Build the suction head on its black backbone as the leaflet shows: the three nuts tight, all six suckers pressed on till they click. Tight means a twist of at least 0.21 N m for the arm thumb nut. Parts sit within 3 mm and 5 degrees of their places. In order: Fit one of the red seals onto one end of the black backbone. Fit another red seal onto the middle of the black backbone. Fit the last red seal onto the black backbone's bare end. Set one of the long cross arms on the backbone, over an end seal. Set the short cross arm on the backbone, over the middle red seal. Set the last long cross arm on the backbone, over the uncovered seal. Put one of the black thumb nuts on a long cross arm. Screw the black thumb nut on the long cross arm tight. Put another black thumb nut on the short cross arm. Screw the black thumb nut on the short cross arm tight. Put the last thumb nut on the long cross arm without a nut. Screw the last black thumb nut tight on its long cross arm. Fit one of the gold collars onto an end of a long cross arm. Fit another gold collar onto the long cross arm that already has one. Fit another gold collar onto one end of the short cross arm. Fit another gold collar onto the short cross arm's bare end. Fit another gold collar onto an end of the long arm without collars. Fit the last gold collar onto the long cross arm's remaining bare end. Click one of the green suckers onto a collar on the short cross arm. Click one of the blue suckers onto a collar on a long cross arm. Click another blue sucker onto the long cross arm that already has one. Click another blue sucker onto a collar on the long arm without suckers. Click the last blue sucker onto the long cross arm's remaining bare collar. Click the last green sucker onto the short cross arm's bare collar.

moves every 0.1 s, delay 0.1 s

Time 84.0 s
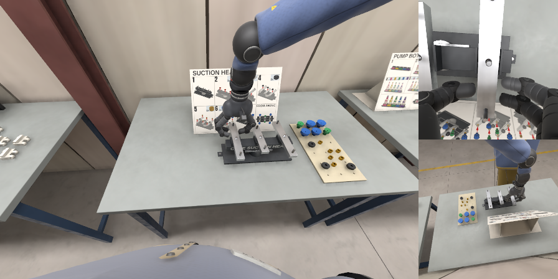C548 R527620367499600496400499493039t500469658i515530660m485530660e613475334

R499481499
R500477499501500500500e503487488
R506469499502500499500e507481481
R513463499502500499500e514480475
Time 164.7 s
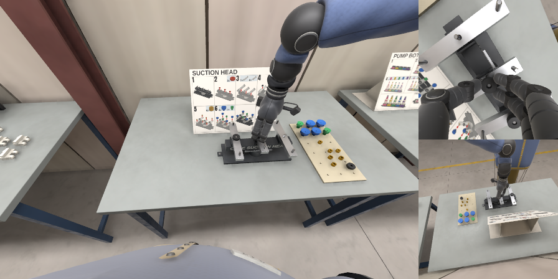C548 R553610358500600500433500426019t500477676i515518678m485519678e647487319

R498499498500549500500
R498499498500549500500e504506500
R498499498500549500500
R498499498500549500500e505507500
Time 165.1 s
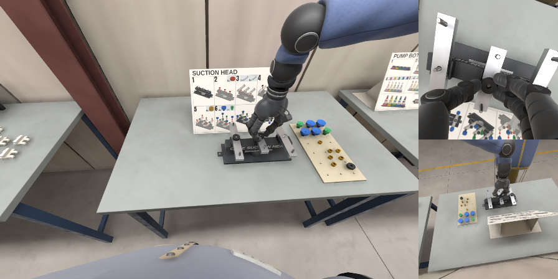C548 R553610358500600499401500488019t500477676i515518677m485519678e647489320

R498499498501549500500
R498499498501548500500e505507500
R498499499500548500500
R498498499500548500500e505507500
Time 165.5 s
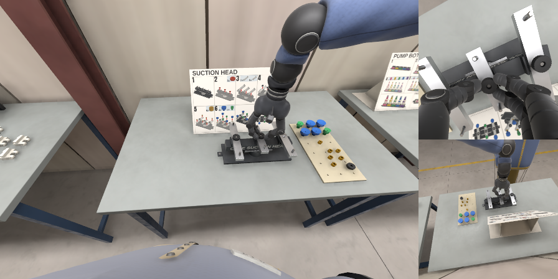C548 R553611358500600500417500556019t500477676i515518677m485519678e648491320

R498499498501549500500
R497499498501549500500e504506500
R498499499500542501500t500505499i500498500m500497499
R498499499500528500500t500501500i500499500m500499500
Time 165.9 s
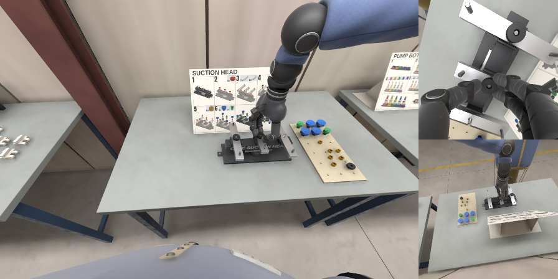C548 R553611357500600500470500596019t500477676i515518678m485520678e649493320

R498499499500516500500t500498500i500501500m500501500
R498499499500508500500t500497500i500502500m500502500
R499499499500504500500t500496500i500504500m500503500e502500498
R499498499500503500500
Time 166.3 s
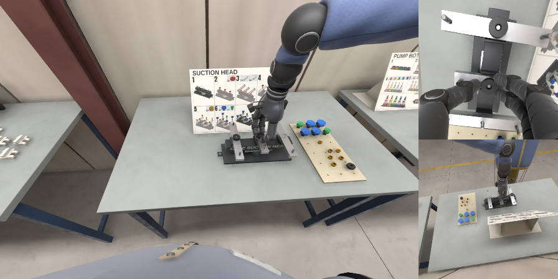C548 R553611357499600500486500599025t500474677i515520678m485522678e649494321

R499498499500499500500t500499500
R499498499500493500500i500503500m500502500
R499498499500482500500i500503500
R499497499500467500500m500502500e501498498
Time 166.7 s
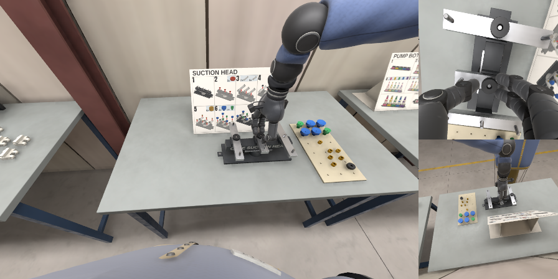C548 R553610357499600500476500597029t500473677i515524678m485524678e649493320

R499498499500456500500
R499498500500453500500e501496497
R500499500500453500500
R499498500500452499500e500495498
